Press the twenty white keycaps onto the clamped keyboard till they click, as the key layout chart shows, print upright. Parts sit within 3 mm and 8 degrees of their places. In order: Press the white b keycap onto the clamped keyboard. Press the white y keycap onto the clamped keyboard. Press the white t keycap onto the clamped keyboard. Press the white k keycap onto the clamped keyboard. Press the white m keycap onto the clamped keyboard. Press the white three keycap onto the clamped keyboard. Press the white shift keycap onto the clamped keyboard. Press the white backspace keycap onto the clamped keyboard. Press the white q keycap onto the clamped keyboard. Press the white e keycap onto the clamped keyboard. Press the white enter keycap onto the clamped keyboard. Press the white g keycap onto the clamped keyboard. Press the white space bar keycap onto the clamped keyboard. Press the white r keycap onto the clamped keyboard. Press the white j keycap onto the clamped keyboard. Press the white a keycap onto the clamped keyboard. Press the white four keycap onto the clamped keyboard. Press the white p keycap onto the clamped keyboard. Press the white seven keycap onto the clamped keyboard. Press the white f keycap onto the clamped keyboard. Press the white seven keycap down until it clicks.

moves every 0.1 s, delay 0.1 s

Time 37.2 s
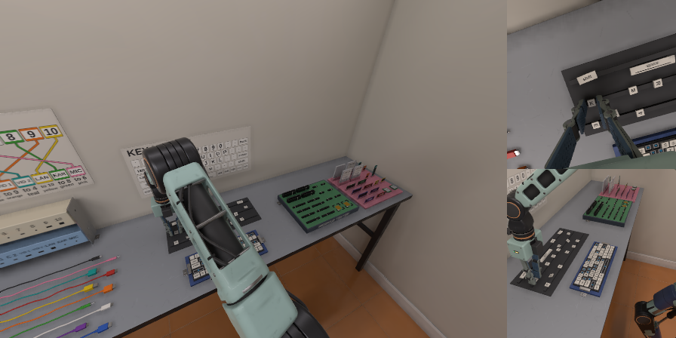C534 R413668383500600500592500539020e459550326

hold
hold
R500500500500500500494
R500496500
R500487500
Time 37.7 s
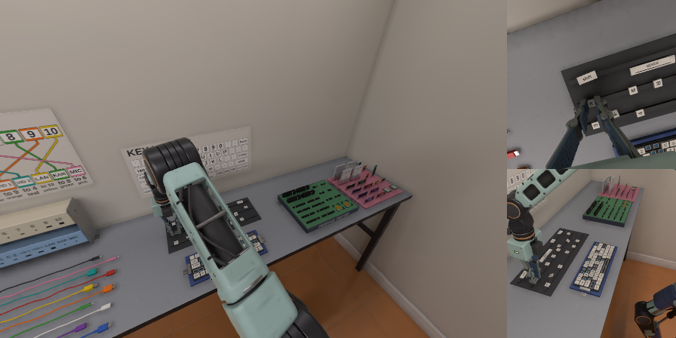C534 R413669383500600500592500539015e459550326

R508483498
R521487494
R533491490
R542492486499499499500
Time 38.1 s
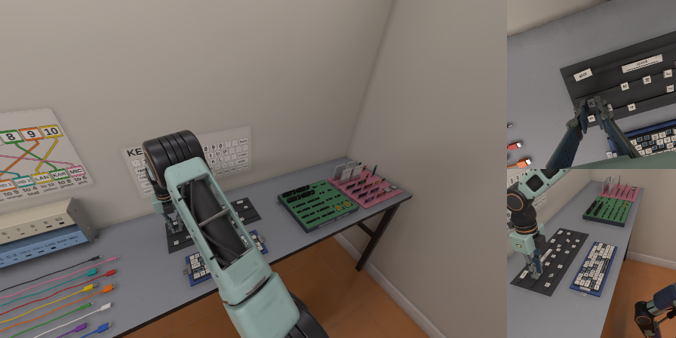C534 R417663381500600500592500539015e462544324

R548492485
R549494485
R549497485500499500500
R549499485
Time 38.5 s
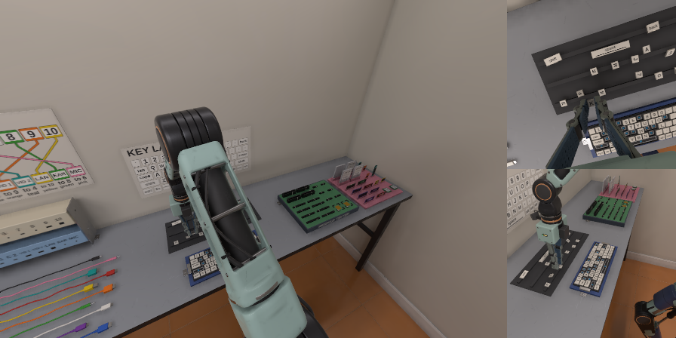C534 R434660376500600500592500540015e473532320

R549501484499499499500
R549503485499499499500
R548505485
R548506485499499500500
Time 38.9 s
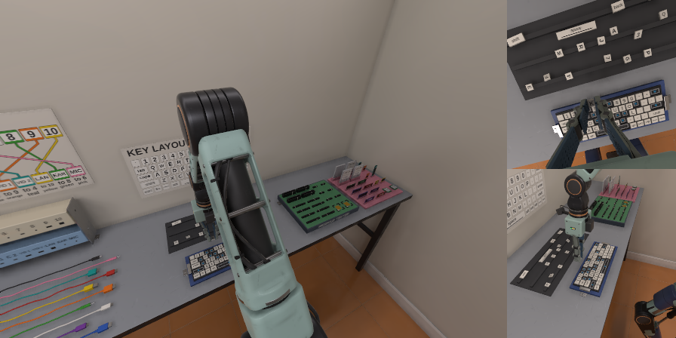C534 R459661369500600500591500542015e484524317

R543507487
R535508489
R522506493500500499500
R509502497
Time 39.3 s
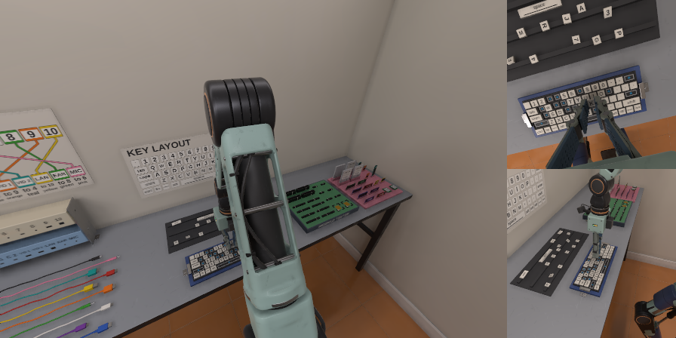C534 R478664363499600500590501543015e493521317

hold
hold
hold
R500505500
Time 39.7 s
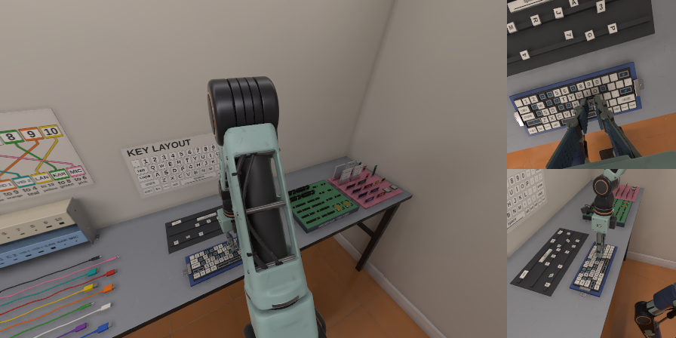C534 R480664362500600500590500543015e494521317

R500510500
R500508500
R500503500500500500510
R500500500500500500505
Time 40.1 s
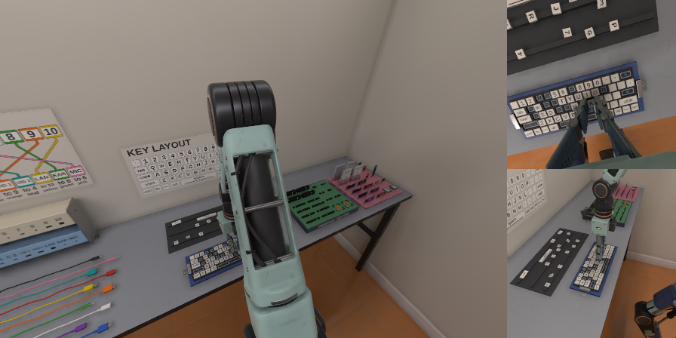C534 R480667362500600500590500543015e493522319

hold
hold
hold
R499497500
R499494500500500500488
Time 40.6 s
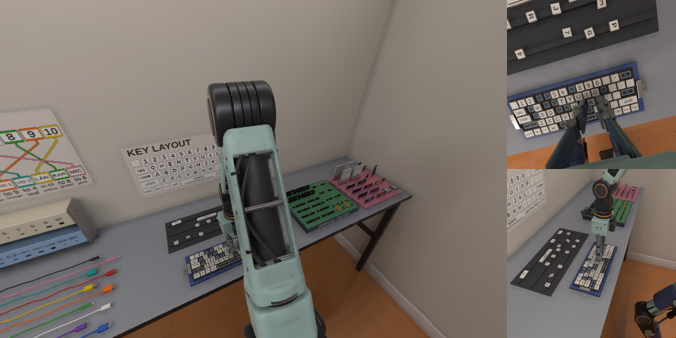C534 R480667362500600500590500543020e493522319

R500495500
hold
hold
R500502500
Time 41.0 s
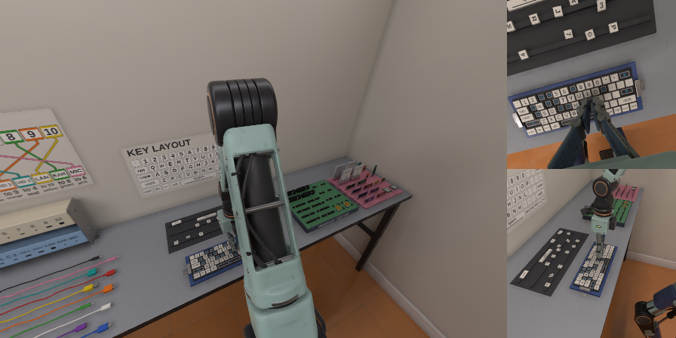C534 R480665362500600500590500543007e493522318

R500509500
R500515499
R500511499
R500509500
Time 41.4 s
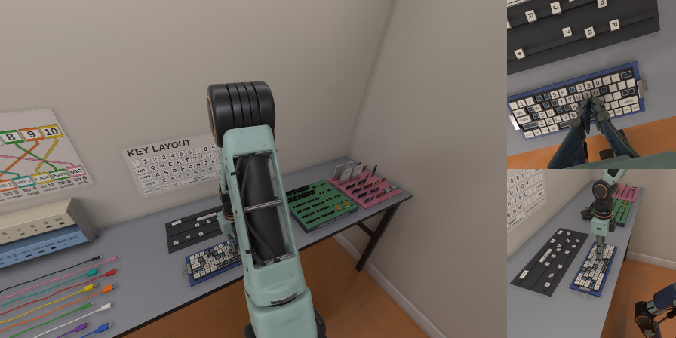C534 R480668362500600500590500543007e493523320

hold
hold
R500500500
R498491501500499500518
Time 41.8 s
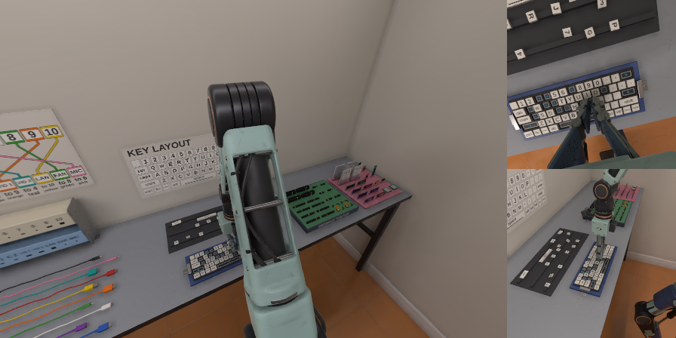C534 R480667362500600500590500543007e493523320

R489486507500499500500
R478485514
R467489522
R462491526
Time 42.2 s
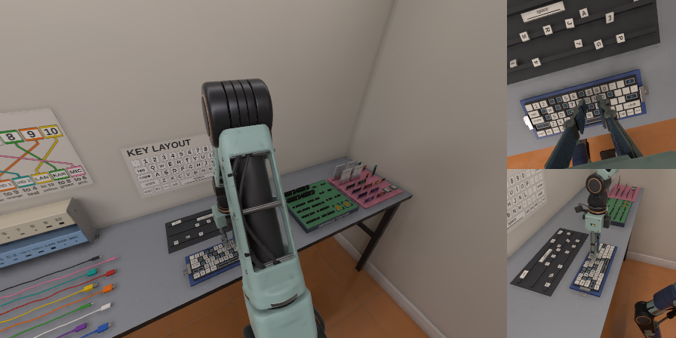C534 R473662366500600500590500543025e492522317

R459492527500499500500
R460495527
R459498527501499500500
R460501526501499500500
